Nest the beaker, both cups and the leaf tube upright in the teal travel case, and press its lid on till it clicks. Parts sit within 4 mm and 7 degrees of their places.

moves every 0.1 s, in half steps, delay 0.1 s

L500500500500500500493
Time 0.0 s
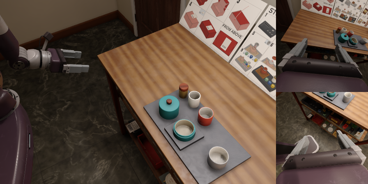C550 R458656263528569567595488472094e439548227 L434654424581545537545493411094e386561384

L506500496500502500500
L515502489500504500500
Re499500502 L535504475502508501500e521498512
L556508462501514503500e535498516
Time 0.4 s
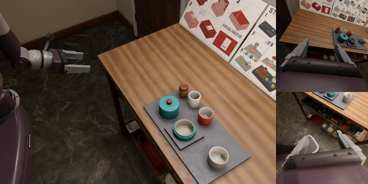C550 R458656263528569567595488472094e439548227 L438654421582545535542494410087e388562385

R500498500 L573510451501518503500
L582512444502520501500
L585512441502522501500
L586514439501522503500e552514477
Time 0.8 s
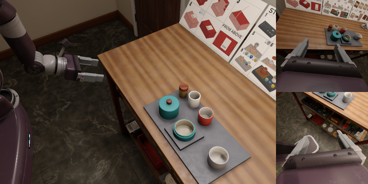C550 R459656263528569567595488472094e439548227 L455657410585547524529495404087e399563383

L584514438501522503500e551514475
Re503500499 L586510439502522501500
L585510441502524501500
L585512441501524503500
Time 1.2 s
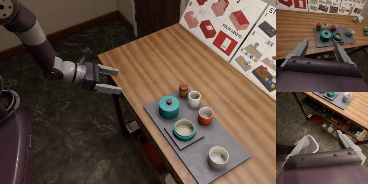C550 R459656263528569567595488472094e438548227 L474660396587548510513497401087e411566378

L585514441501524503500
L585512441502524501500
L583512440501526503500
L583512440501528503500
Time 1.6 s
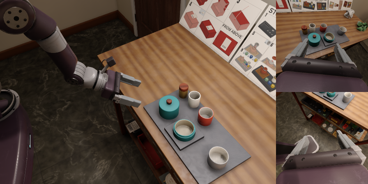C550 R459656263528569567595488472094e439548227 L493664383586550495495498400087e422570374

L583512440503530503500
L583512440503530503500
L581514439503532503500
L581514441503534503500
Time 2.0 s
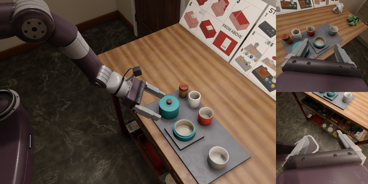C550 R459656263528569567595488472094e438548227 L514668367581553474470500405087e433576371

L577514444503534503500
L572514447503536503500
L572512448501530503500
L575514450502518501500
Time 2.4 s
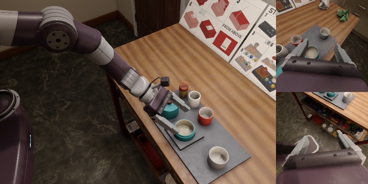C550 R459656263528569567595488472094e438548227 L530672355571556457448500414087e446584370

L578516449502508501500
L582516448
L579518451501500498500
L572522457
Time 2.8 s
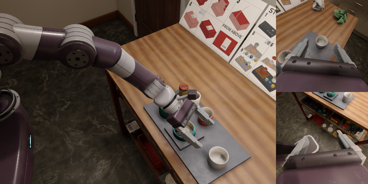C550 R459656263528569567595488472094e438548227 L545676344569557455446500416087e456594363

L555520470
L530516484
L514508492
L505502498
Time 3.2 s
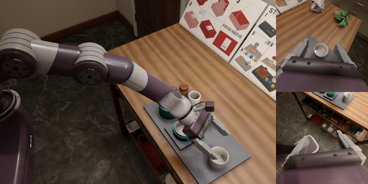C550 R459656263528569567595488472094e438548227 L554680338570556456446501416087e460603360

hold
hold
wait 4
L499498502
L497498503
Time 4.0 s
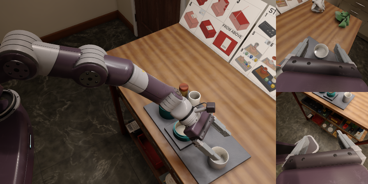C550 R459656263528569567595488472094e438548227 L554680339570556456446501416087e460603360

L495496502
hold
hold
hold
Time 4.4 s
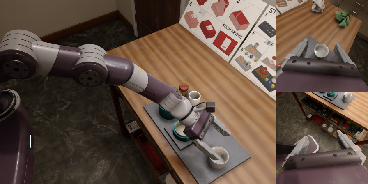C550 R459656263528569567595488472094e438548227 L554680339570556456446501416087e460603360

L499504497498500499500
L500512494
L501524492498500499500
L501534492
L500540496498500499500
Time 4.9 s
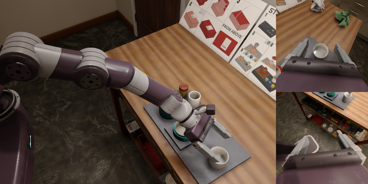C550 R459656263528569567595488472094e438548227 L554685337570556455446500416087e460609359

L498538499
L497530501
L497516501
L497508501
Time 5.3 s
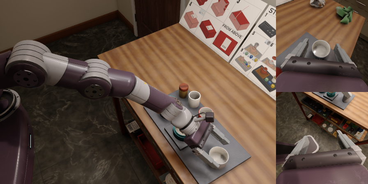C550 R459656263528569567595488472094e438548227 L554692337570555455446499416087e460616359

L497502501
hold
L497498501
hold
L497498501500500500471
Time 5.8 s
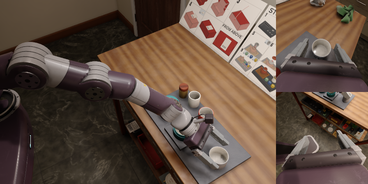C550 R459656263528569567595488472094e438548227 L554693337570555455446500416087e460617359

hold
hold
hold
hold
L497498501500500500493
L497498501500500500504
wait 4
L497488501
L494474504
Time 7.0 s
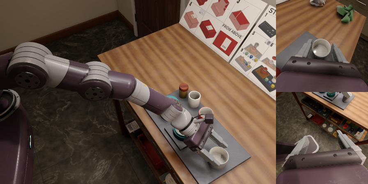C550 R459656263528569567595488472094e438548227 L554693337570555455446500416064e460616359

L487454510
L479440520
L467440535500494500500
L457450550500488500500
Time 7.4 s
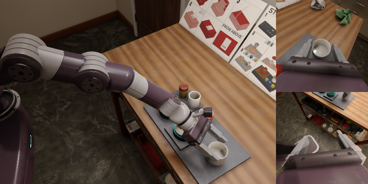C550 R459656263528568567595488472094e438548227 L552683340571555456447500415064e458603361

L449466560500480500500
L446478567500472500500
L443488570499470502500
L442496572499472502500
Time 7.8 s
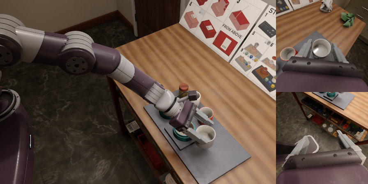C550 R459656263528569567595488472094e438548227 L541676354578555469463500407064e449592365

L448500561500476500500
L460502549500482500500
L472504534500490500500
L482504519
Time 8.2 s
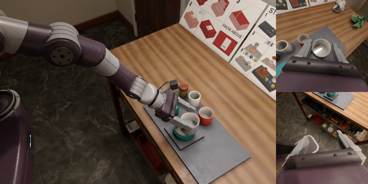C550 R459656263528569567595488472094e439548227 L531677367581555481478500402064e443590368

L490502509
L493502506
hold
hold
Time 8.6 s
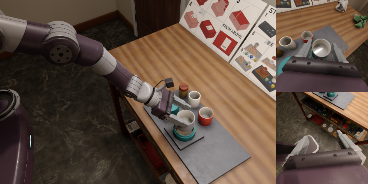C550 R459656263528569567595488472094e438548227 L530678368581555482478500402064e442590368

L498496499
hold
hold
hold
L498504499
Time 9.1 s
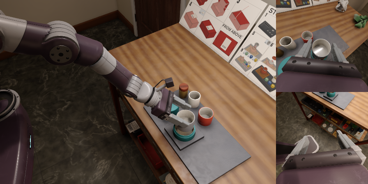C550 R459656263528569567595488472094e438548227 L530678368581555482478500402064e442590368

L499510497
L499516497
L498522499
L497530501
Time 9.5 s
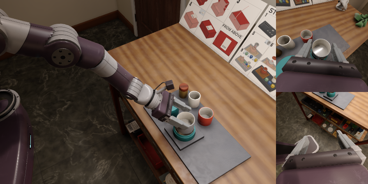C550 R459656263528569567595488472094e438548227 L530682367581555482478500402064e443594368

L497534501
L497532501
L497530501
L497520501
